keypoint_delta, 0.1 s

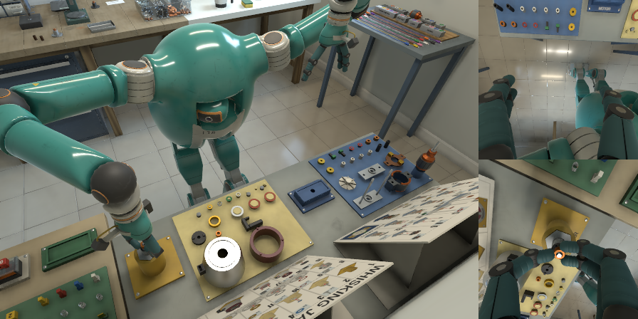R -211 606 299, -1 100 0, -80 -1 60, 7, tips 0 -14 129, 12 10 130, -12 11 131. L 273 435 803, 0 100 0, -89 0 -46, 126, tips 0 75 145, 12 -74 147, -12 -74 147. Base. Camera 709, 1 72 69, 100 -1 0

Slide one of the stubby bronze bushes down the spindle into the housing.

R500506500497500503504500497t500501499i500499500m500499500
